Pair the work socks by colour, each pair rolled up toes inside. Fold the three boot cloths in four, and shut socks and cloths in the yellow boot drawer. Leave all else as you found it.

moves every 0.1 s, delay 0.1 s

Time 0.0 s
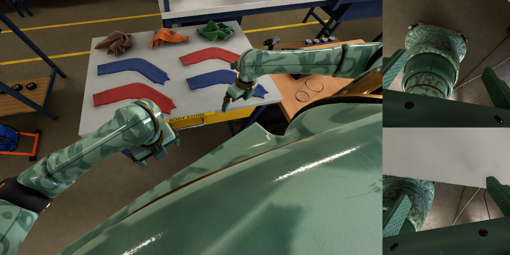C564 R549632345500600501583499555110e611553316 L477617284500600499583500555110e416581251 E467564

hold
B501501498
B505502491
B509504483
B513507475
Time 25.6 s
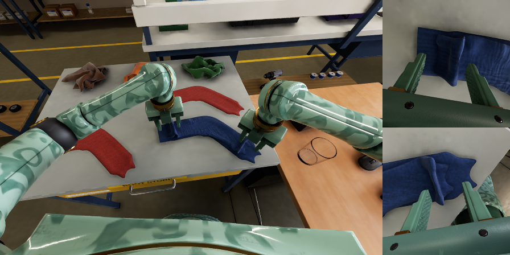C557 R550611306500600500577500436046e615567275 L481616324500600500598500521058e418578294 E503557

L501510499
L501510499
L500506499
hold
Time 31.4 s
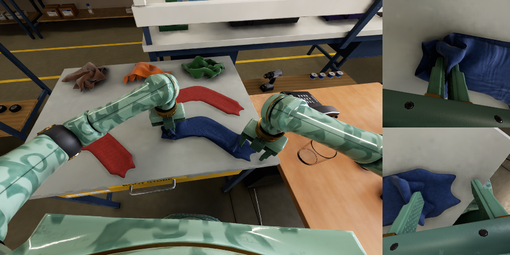C557 R555620303500600500577500436070e617573268 L482622324500600501598500521007e419582292 E503557

hold
hold
hold
R500501500
hold
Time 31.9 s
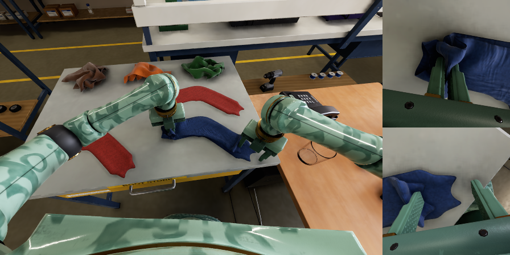C557 R555621303499600500577500436070e617573268 L482622324500600501598500521007e419582292 E503557

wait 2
R500501500
hold
R500501499
hold
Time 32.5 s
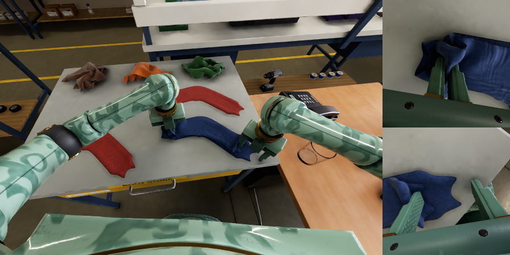C557 R555621303499600500577500436070e617573268 L482622324500600501598500521007e419582292 E503557

hold
R500500500
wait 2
R502500499
R504500496
R506500494
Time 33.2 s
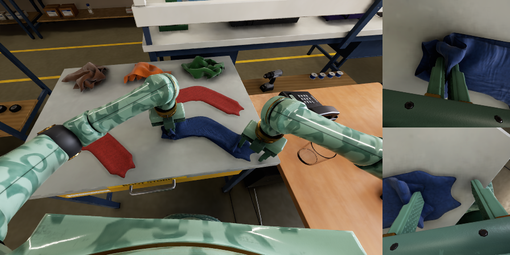C557 R555621303499600500577500436070e618573267 L482622324500600501598500521007e419582292 E503557

R507500494
R507501494
R507501494
R507500493
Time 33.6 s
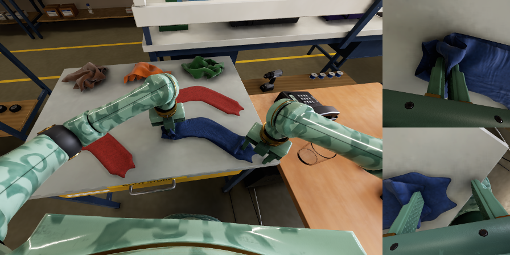C557 R558621300499600500577501436070e621572263 L482622324500600501598500521007e419582292 E503557

R507500493
R507501494
R507501494
R506501495
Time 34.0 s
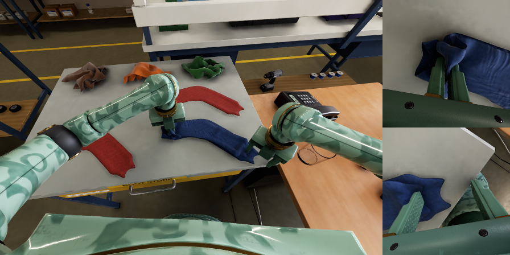C557 R561621298499600500577501436070e624570260 L482622324500600501598500521007e419582292 E503557

hold
hold
hold
R500490501499500499500
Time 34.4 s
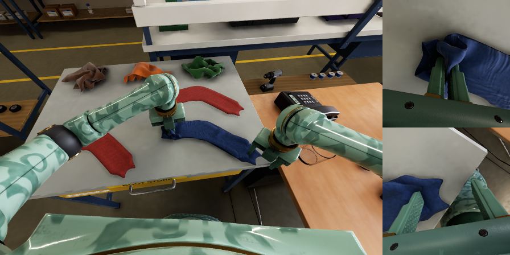C557 R562621297499600500577501436070e624570259 L482622324500600501598500521007e419582292 E503557

R500478504
R498469513
R496466519500500499500
R496473521
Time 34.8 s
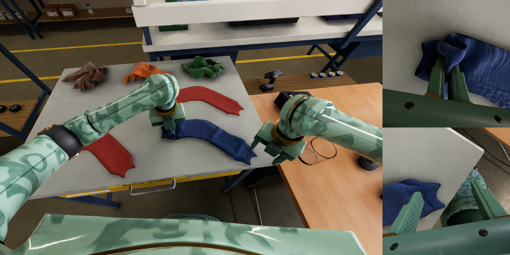C557 R562613299500600500577500436070e624566264 L482622324500600501598500521007e419582292 E503557

R497484518
R498493510
hold
hold
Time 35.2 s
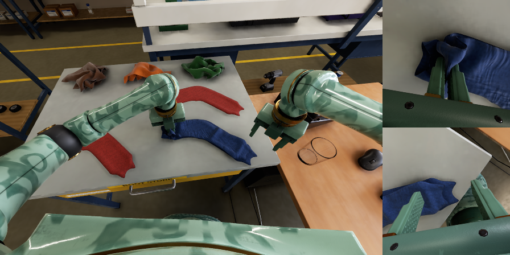C557 R560605306501600500577499436070e622561271 L482622324500600501598500521007e419582292 E503557

hold
hold
R500500502
R500500505502498500500
R500500508504496500500
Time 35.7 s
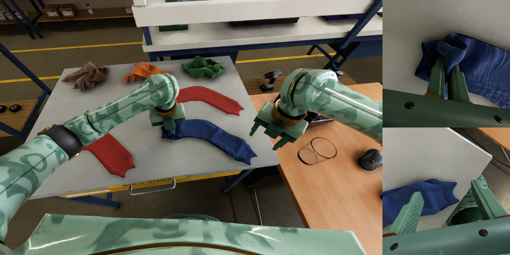C557 R561605308501600501577500437070e622562271 L482622324500600501598500521007e419582292 E503557

R500501511505495500500
R501501515507494499500e499502501
R501501519509492498500e499500502
R501500522510491498500e498501501
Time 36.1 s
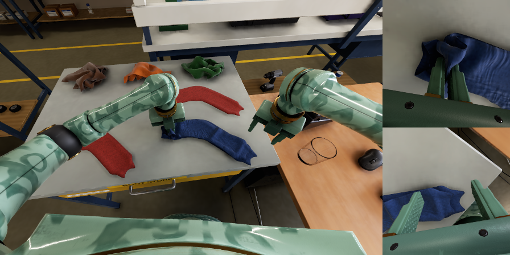C557 R561606314501599511583505444070e621562271 L482622324500600501598500521007e419581292 E503557

R501499526511489498500e498502501
R502498529513487497500e498503501
R503496532515486495500e498503501
R504494534516484493500e497503501
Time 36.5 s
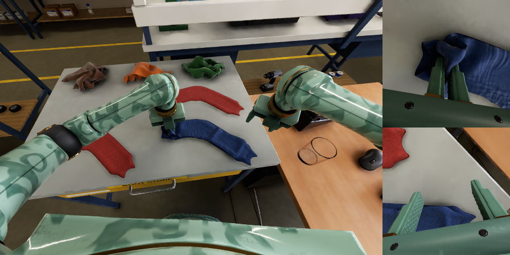C557 R562605326503596529592509462070e620563272 L482622324500600501598500521007e419581292 E503557

R505491537518483490500e497503501
R505488540519481488500
R505485541520480485500
R507481541521479481500
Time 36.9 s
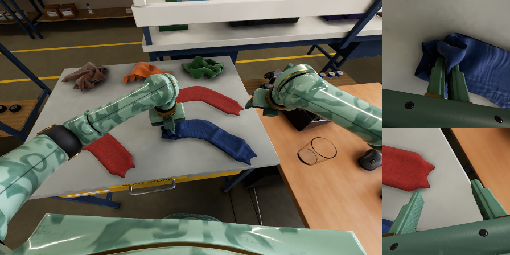C557 R564600343507583555600498491070e619565273 L482622324500600501598500521007e419582292 E503557

R507477541521479478500e497505501
R506472541522479474500e496506501
R506468538523479470500e496506501
R505464535523479465500e497505500
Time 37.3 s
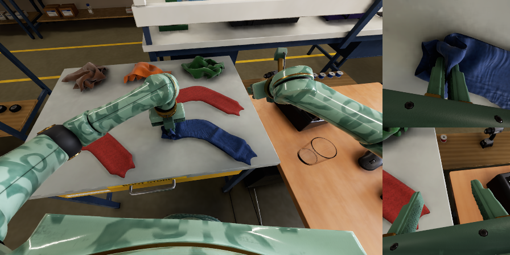C557 R566591359512562577593466513070e617567273 L482622324500600501598500521007e419582292 E503557

R503460532523481461500e496506501
R501457528523483457500e495506501
R498456522522485453500e495506500
R495455518522488449500e495506500
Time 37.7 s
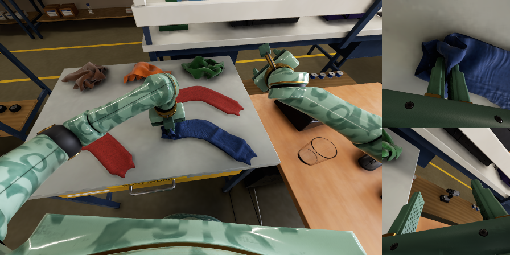C557 R567573372515525596551415514070e616569274 L482622324500600501598500521007e419582292 E503557

R490456512522491446500e495506501
R486457507522495443500e495507501
R482460502522498442500e495507501
R477464497522501440500e495506501
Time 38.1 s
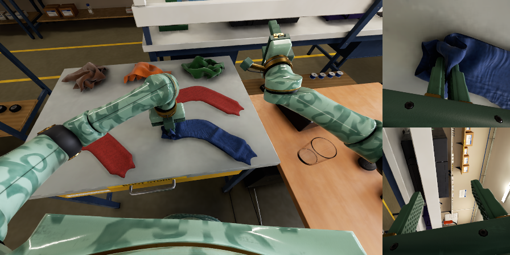C557 R562553377505479598461409483070e613571275 L482622324500600501598500521007e419582292 E503557

R473470494523505439500e494506501
R470477491524508440500e494506500
R468485489524510440500e495506500
R466491488525512440500e495506500
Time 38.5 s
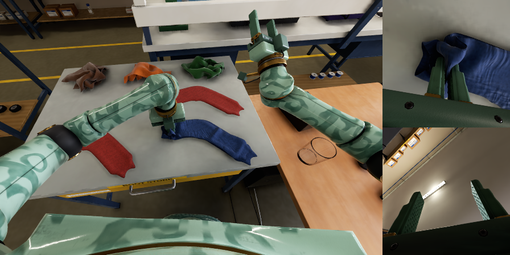C557 R549543373483453586405483472070e610574276 L482622324500600501598500521007e419582292 E503557

R465498489526514440500e495506501
R466506490526516442500e495506501
R467512490527516444500e495505500
R470517492528516446500e496504500
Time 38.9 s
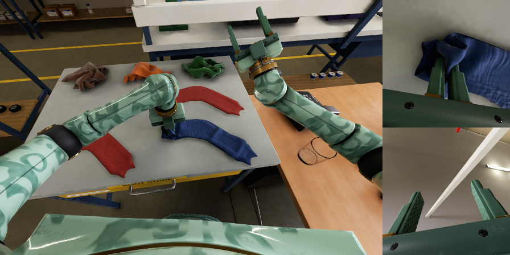C557 R536543369460448575420560500070e608576276 L482622324500600501598500521007e419582292 E503557

R473522494528516447500e496504500
R476526497527515449500e496504500
R480527499527515452500e497503501
R484528500526514455500e497502501
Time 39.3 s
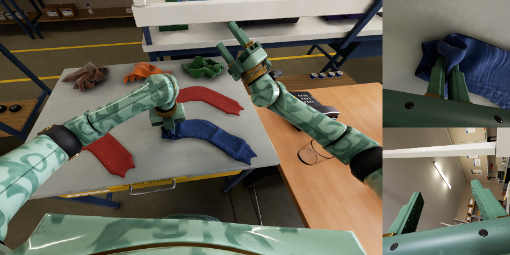C557 R524555368438460567498587550070e606579276 L482622324500600501598500521007e419582292 E503557

R487529503525512457500e497502500
R491528504523511459500
R494528505522510462500
R497526505521509465500
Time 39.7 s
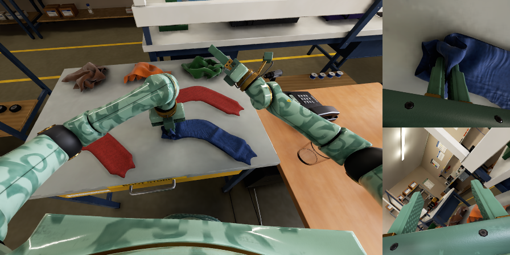C557 R520566369430475567548553570070e604580276 L482622324500600501598500521007e419582292 E503557

R499523506519508468500
R501521506516507471500
R502518506514506474500
R502515506513505478500
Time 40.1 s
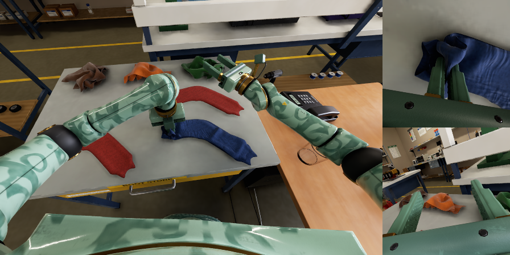C557 R520577372430490571571499570070e603581276 L482622324500600501598500521007e419582292 E503557

R502513505511504481500
R503511504509504485500
R503508503507503488500
R502505502504502491500
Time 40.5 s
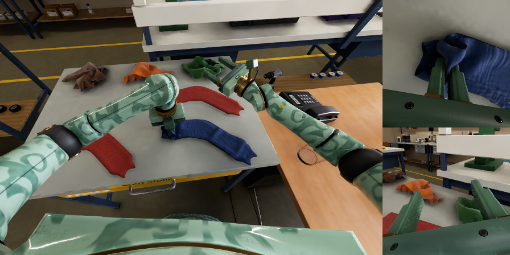C557 R521582374433496574572472564070e602582276 L482622324500600501598500521007e419582292 E503557

R501502501502501495500
R500501500
hold
R500500500500500500500
hold
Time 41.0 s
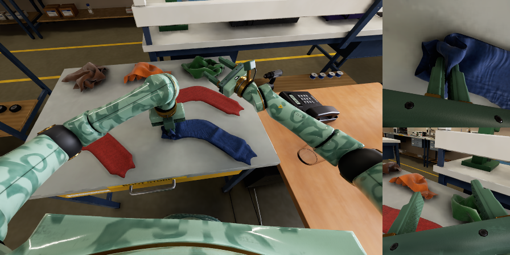C557 R521583374433498574571467563070e602582276 L482622324500600501598500521007e419582292 E503557

hold
L501495500500500499500
L503486500501499498500
L506476501502497497500
L508468501502496497500
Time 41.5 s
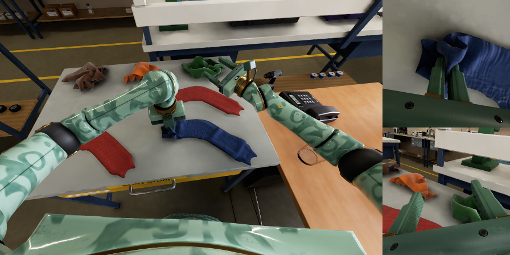C557 R521583374433498574571467563070e602582276 L483616324503600503597497523007e418578294 E503557

L509465501502496496500e499481512
L509464502503496495500e499483510
L509464503504496493500e499485509
L510465504505496492500e499486507
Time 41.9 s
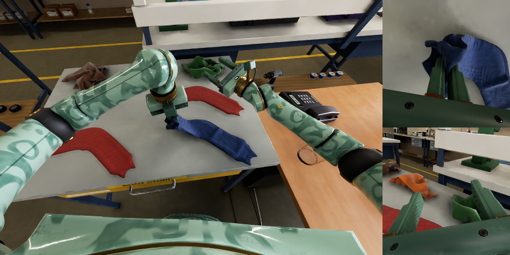C557 R521583374433498574571467563070e602581276 L487603325508599507595490528006e418572298 E503557

L511465505506496492500e500487507
L512465505506496491500e501488507
L512464506506496491500e502488507
L512464507505496491500e504488506
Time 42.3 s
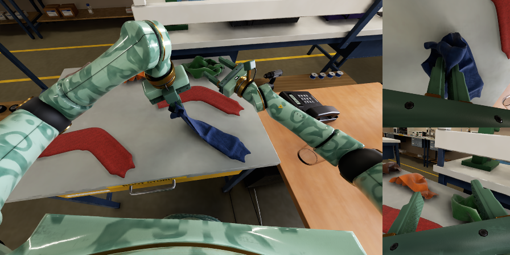C557 R521583374433498574571467563070e602581276 L492585328521596517591474533006e418565301 E503557

L512465507505497491500e504488506
L511466507506497492500e504489506
L510465508506496492500e505489506
L510464508506496491500e505489505
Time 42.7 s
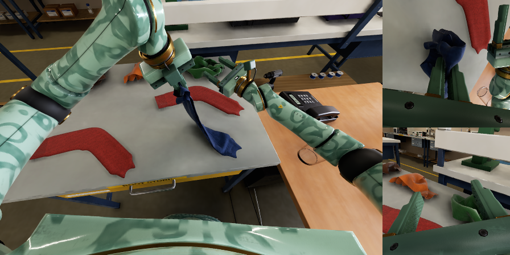C557 R521583374433498574571467563070e602581276 L497570332532591527585460535006e420559304 E503557

L509464508506496491500e505489505
L508464508506496491500e505489505
L507463508505496491500e505489504
L505464508505496491500e504488504
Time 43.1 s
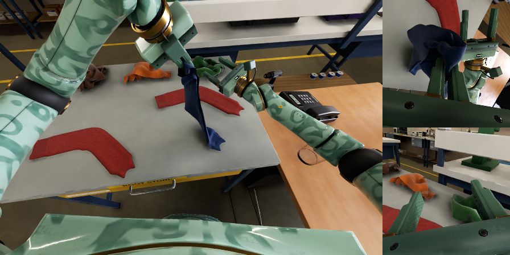C557 R521583374433498574571467563070e602581276 L500555335542584536576446536006e422554306 E503557

L504464508505497492500e504487504
L503463508504497492500e504486504
L502463509503497492500e505485504
L502464509503498493500e505486504
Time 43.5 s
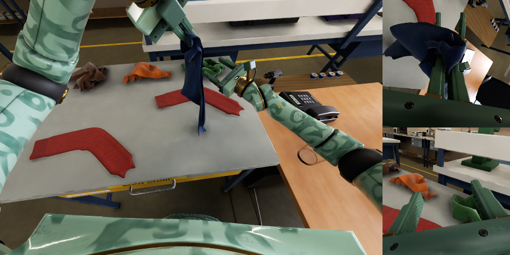C557 R521583374433498574571467563070e602582276 L502541339548577542569437536006e423549308 E503557

L501464510503498493500e506486504
L501464510503497492500e506486503
L501464511504497492500e507487502
L501464512504497492500e509488502
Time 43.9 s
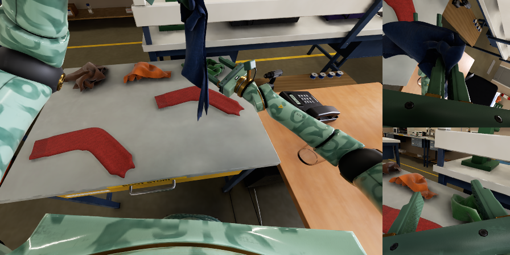C557 R521583374433498574571467563070e602581276 L502523344555568548559428535006e427541310 E503557

L502465514503497492500e511490503
L503466516504497491500
L505468519504497491500
L508469520504497492500
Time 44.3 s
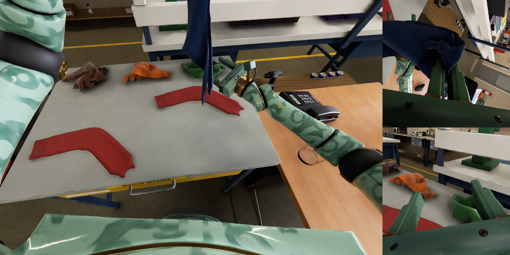C557 R521583374433498574571467563070e602581276 L504508352561559553548419534006e432536311 E503557

L513474521504498493500
L518478522504498493500
L521481524503498493500
L523483523503499494500
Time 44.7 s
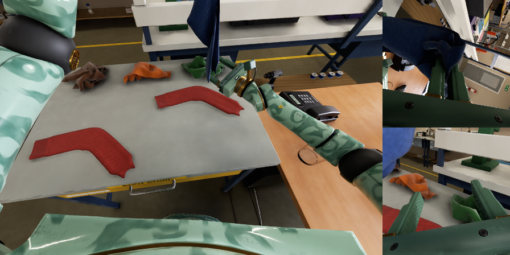C557 R521583374433498574571467563070e602581276 L511498362565551557539414532006e441531311 E503557

L524485523503499495500
L524487523503498495500
L520491518503498495500
L514493512
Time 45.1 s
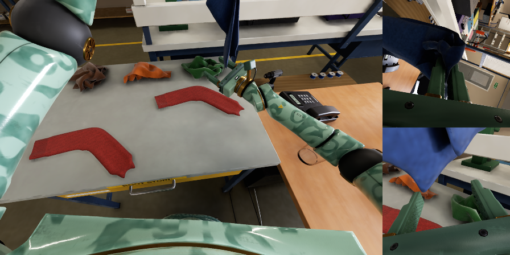C557 R521583374433498574571467563070e602582276 L520494371567545559534411530006e449527311 E503557

L507496506
L502498502501500499500
hold
hold
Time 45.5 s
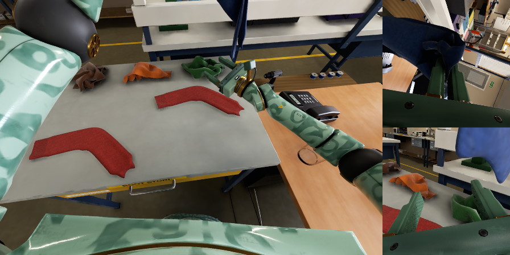C557 R521583374433498574571467563070e602581276 L522492374567543560532410529006e453525310 E503557

hold
hold
hold
hold
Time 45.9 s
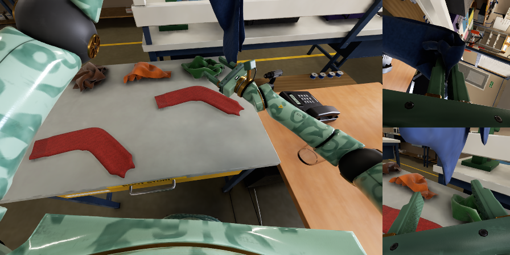C557 R521583374433498574571467563070e602581276 L522492374567543560532410529006e453526310 E503557

hold
hold
hold
hold
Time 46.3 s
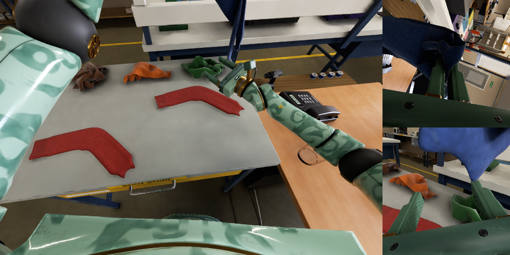C557 R521583374433498574571467563070e602581276 L522492374567543560532410529006e453526310 E503557

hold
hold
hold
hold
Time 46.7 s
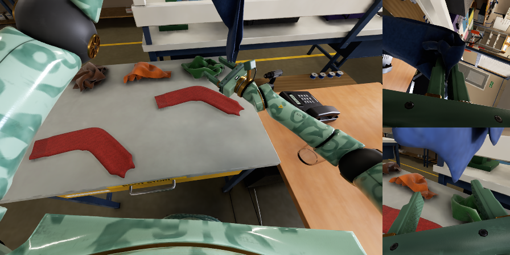C557 R521583374433498574571467563070e602581276 L522492374567543560532410529006e453526310 E503557

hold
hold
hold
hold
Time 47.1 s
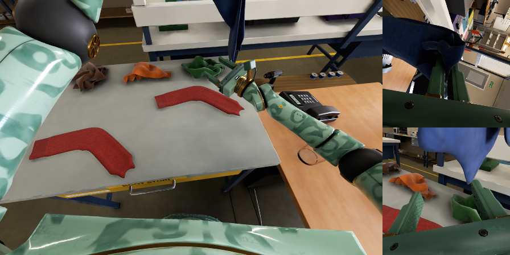C557 R521583374433498574571467563070e602581276 L522492374567543560532410529006e453526310 E503557

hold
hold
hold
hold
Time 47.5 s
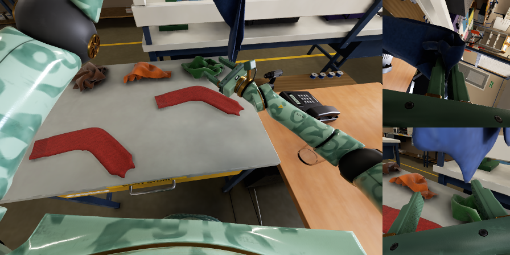C557 R521583374433498574571467563070e602581276 L522492374567543560532410529006e453526310 E503557

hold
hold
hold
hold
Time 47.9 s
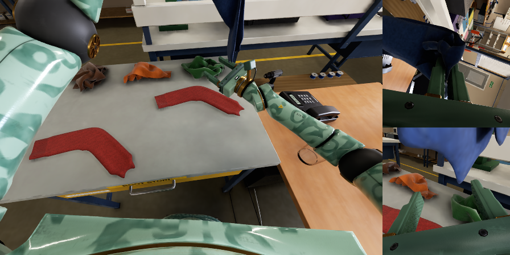C557 R521583374433498574571467563070e602581276 L522492374567543560532410529006e453526310 E503557

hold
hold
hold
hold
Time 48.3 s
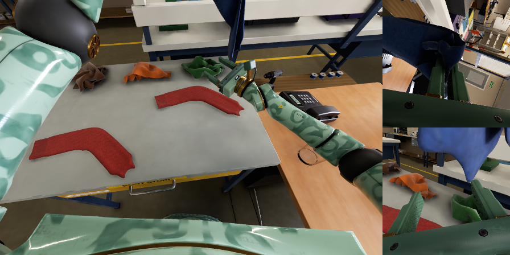C557 R521583374433498574571467563070e602581276 L522492374567543560532410529006e453526310 E503557

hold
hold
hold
E498495
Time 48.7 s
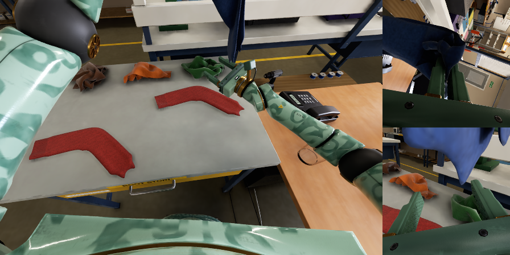C557 R521583374433498574571467563070e602581276 L522492374567543560532410529006e453526310 E503557

E490475
E478448
E469429
E469430
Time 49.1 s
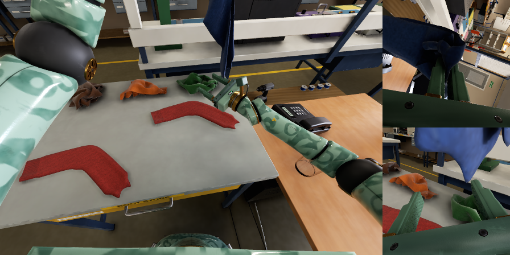C547 R511586373428498569566467568070e599585281 L512496372563543565529410531006e447529304 E499547

E478452
hold
hold
hold
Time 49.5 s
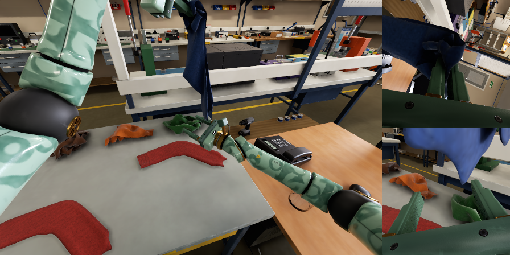C538 R500589371423498563561467573070e595588286 L501499371558543570527410533006e442532297 E494538

hold
hold
hold
hold
R500499499500500500540 L496499498500498499500
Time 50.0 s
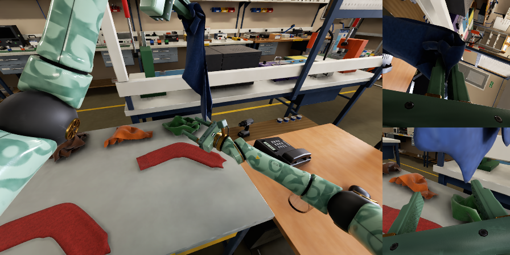C538 R500589371423498563560467573070e595588286 L501499371557543570527410533006e442532297 E494538

L492499497500496499500
L488500496500494500500
L485500495500493500500
L485500495500493500500
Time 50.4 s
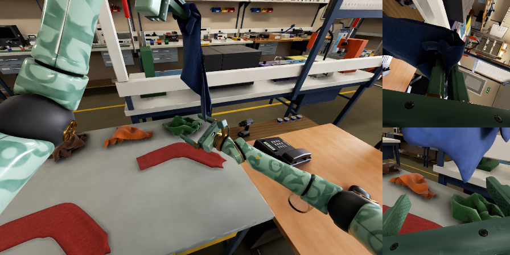C538 R500589371423498563560467573110e595588286 L496499369552542574523409535006e438534297 E494538

L486500496500492500500
L487500496500492500500e497504500
L489500496500493500500
L490500497500493500500
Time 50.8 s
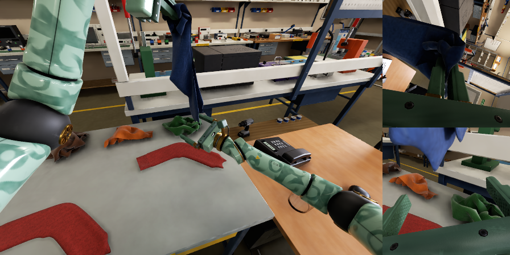C538 R500589371423498563560467573110e595588286 L491500368544542579520409537006e436536297 E494538

L490501498500492500500
L492501498500492500500
L493501497500492500500
L495501497500492500500
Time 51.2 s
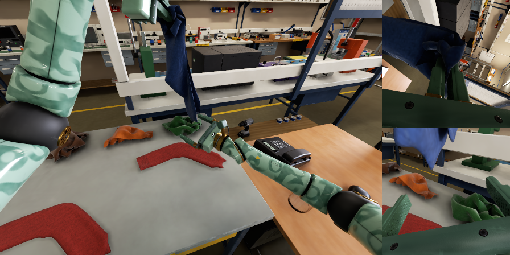C538 R500589371423498563560467573110e595588286 L487500367535542584516409539006e435536297 E494538

L497502499500492500500
L498504499500493500500
L499508499500493500500
L499513499500493500500
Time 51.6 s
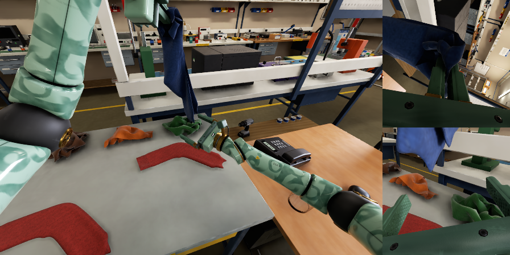C538 R500589371423498563560467573110e594588286 L486503367524542587511409541006e436538297 E494538

L499515499500494500500
L500516499500495500500
L501515499500495500500
L501512500500496500500
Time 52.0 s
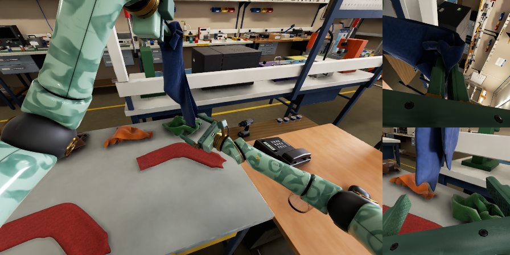C538 R500589371423498563560467573110e595588286 L486509366517542589508409542006e436541297 E494538

L501508500
L500504499
hold
hold
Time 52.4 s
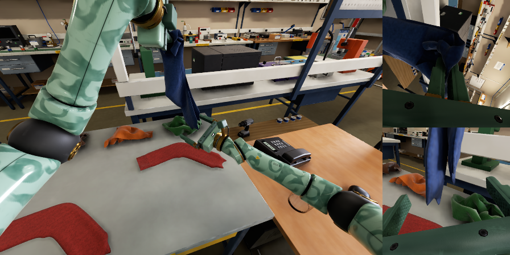C538 R500589371423498563560467573110e595588286 L486512366515542589507409542006e436544297 E494538

hold
hold
hold
hold
